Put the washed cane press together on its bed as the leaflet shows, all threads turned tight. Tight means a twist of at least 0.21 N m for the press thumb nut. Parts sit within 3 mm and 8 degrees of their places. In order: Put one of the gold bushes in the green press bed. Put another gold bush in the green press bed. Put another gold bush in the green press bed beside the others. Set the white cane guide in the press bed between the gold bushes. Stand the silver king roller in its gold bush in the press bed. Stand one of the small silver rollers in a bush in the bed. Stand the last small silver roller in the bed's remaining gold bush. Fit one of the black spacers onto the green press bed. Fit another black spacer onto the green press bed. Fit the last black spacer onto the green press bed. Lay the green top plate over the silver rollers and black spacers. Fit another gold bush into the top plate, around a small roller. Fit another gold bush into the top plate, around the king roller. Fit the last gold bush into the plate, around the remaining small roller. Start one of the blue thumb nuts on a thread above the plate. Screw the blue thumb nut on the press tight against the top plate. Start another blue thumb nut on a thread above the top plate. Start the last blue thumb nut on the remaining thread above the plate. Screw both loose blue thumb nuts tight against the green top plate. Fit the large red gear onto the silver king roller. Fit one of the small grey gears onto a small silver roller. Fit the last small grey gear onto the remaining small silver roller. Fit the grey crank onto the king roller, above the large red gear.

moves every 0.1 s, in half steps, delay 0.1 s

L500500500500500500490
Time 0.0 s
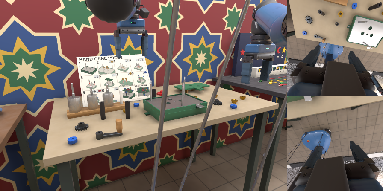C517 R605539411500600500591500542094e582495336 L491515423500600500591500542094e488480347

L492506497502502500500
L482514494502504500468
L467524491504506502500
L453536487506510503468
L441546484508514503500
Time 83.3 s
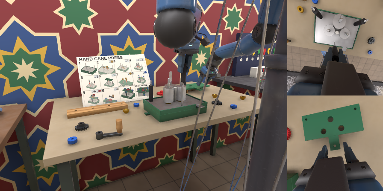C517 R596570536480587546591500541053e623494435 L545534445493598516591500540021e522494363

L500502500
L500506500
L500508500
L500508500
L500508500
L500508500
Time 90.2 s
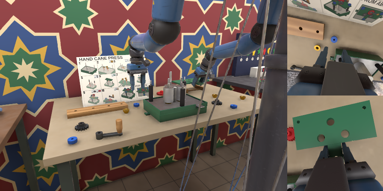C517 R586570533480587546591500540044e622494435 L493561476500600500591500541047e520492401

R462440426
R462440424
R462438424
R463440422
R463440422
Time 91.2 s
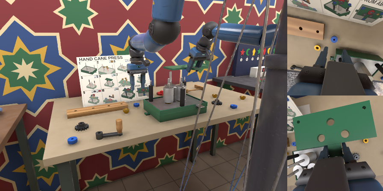C517 R567539492480586546592499540044e637494412 L493561476500600500591500541047e520492401

R478466458
R483474468
R490480479
R495488488
hold
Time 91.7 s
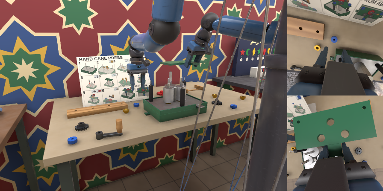C517 R562533483480586546591500541044e640494413 L493561476500600500591500541047e520492401

hold
hold
hold
B497505500
B491515499
B485525498
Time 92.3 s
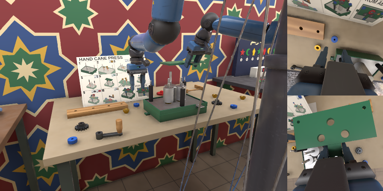C517 R561533482480587545591500541044e640494413 L492561475500600500591500541047e519492400

B482531498
B480533499
B480533499
B483528498
B489519498
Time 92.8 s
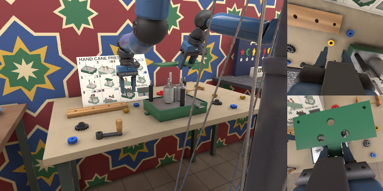C517 R549532465480586546592499540044e629494397 L480561458500600500592500540047e509492385

B495508499
hold
hold
hold
hold
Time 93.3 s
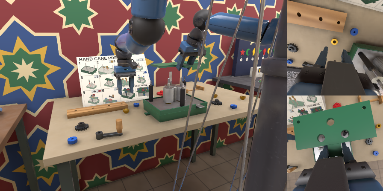C517 R549533463480587546592500540044e626494392 L479561456500600500592500540047e505492381

hold
hold
hold
hold
hold
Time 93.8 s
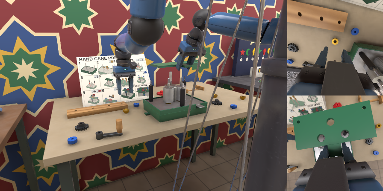C517 R548533462480587546592500540044e626494392 L479561455500600500592500540047e505492381

R497496490 L502514502
R490494477 L500532500
R485496467 L498548498
R481498460 L496556500
R481508464502498502500 L498550500
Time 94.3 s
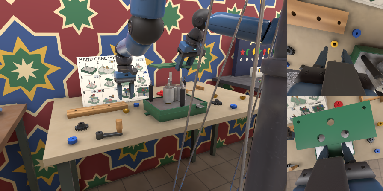C517 R546533457480586546592500540044e627494393 L479569456500600500592500540047e505491382

R486514473 L500534500500498500500
R493518481 L500516502
R497514490
R498506496
hold
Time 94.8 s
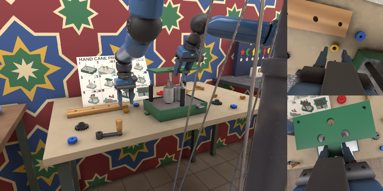C517 R543538451480587545591500540044e629493394 L479575457500600500591500541047e503490385

hold
R500496500
hold
hold
L500500498
hold
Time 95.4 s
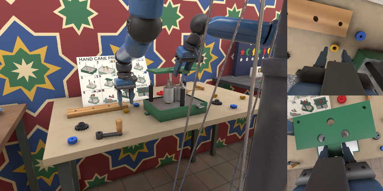C517 R543538452480587546591500540044e629493394 L479575456500600500591500541047e504491385

L500498496
L500498498
hold
hold
R500498498
R498502498
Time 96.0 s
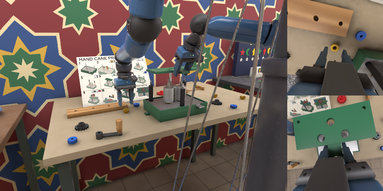C517 R543538451480587546591500540044e629493394 L478575456500600500591500541047e504491385

R498506498
R498510498
R500516498
R502520500
R502520500
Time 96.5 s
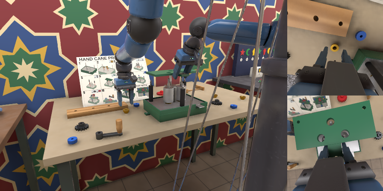C517 R542542451480587546591500540044e629493394 L478575456500600500591500541047e504491385

R500514500
R500512498
R500510498
hold
hold
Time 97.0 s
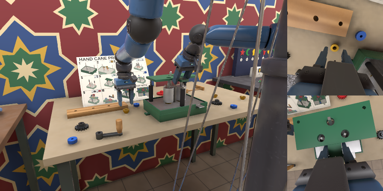C517 R543547451480587546591500540044e629493394 L478575456500600500591500541047e504491385

hold
R500498500
R500502500
R500504500
R500504500
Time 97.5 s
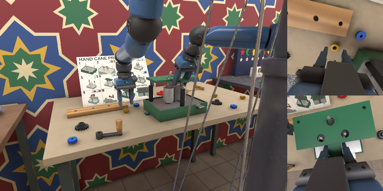C517 R543548451480587546591500540044e628493394 L479575456500600500591500541047e504491385

R500504500
R500504498
R500508500
R498506502
R500506500
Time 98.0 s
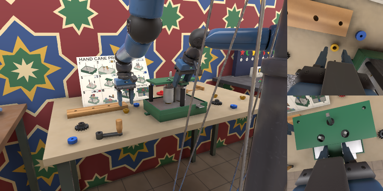C517 R542551451480587546591500540044e628494395 L479575456500600500591500541047e504491385

R500506500
R500506500
R500504500
R500506500
R500506500
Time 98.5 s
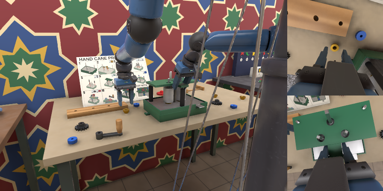C517 R542554451479586546591500541044e628494395 L479575456500600500591500541047e504491385

R500502500
hold
hold
R500500500500500500510 L500516498
R500500500500500500507 L498534496
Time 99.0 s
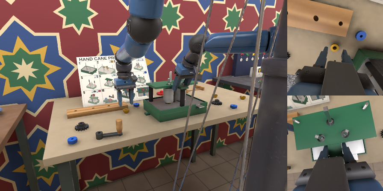C517 R542555451480587546591500540044e628494395 L478575456500600500591500541047e504491385

L498538498
L500532500
L500518500
hold
hold
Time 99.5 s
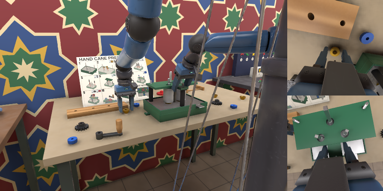C517 R543555451480587545591500541051e628494395 L478584456500600500591500541047e502489388

L500500500502500500460
L500500500500500500460
L500500500500500500460
L500500500500500500460
L500500500500500500490
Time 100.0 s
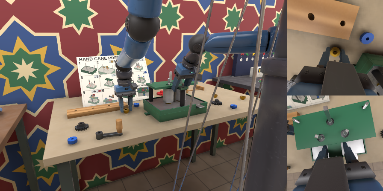C517 R542555451480587545591500541051e628494395 L478584456500600500591500541031e502489388

L500500500500500500490
R500496500 L500498500500500500490
R503486492 L500484500
R507474485 L500464500
R514466479 L504442500
R516458479 L510424501
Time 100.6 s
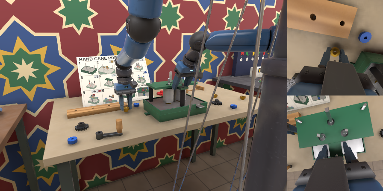C517 R543552450479587545591500541051e629493394 L478580456500600500591500541031e503490386

R518456495498500498500 L520412500
R525456518494500498497 L530406498
R541468541492500495500 L544408499
R554482558494500496500 L556416500
R563498567494500496500 L570428501
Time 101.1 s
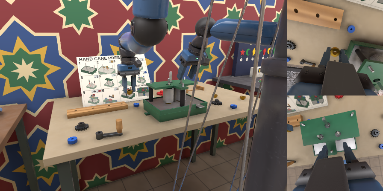C517 R550541452481589542591500541051e632492391 L485556455500600501591500541031e507493378

R569508572492502495500 L580438500
R571516572492502495500 L590450499
R569522572492500495500 L596460500
R569524572492500495500 L598468500
R569526572492500495500 L596474502
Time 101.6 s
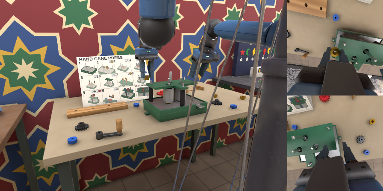C517 R568544471484592535591500541048e623493385 L508540455499600500591500541031e512493376

R569528572492500495500 L588484501
R569528572492502495500 L576494500
R569530572490502495500 L554506502
R567532569490500495500 L530514502
R565534567492500495500 L512512499
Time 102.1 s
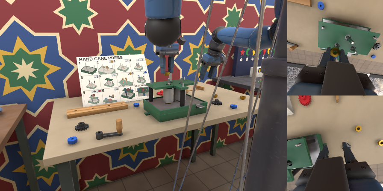C517 R587552491487595528591501540048e613495397 L529537455499600500591500541031e516493378

R563538567492500493500
R561544565492500493500
R558552559492500495500 L500498500
R547556546492500495500
R533556535494502496500
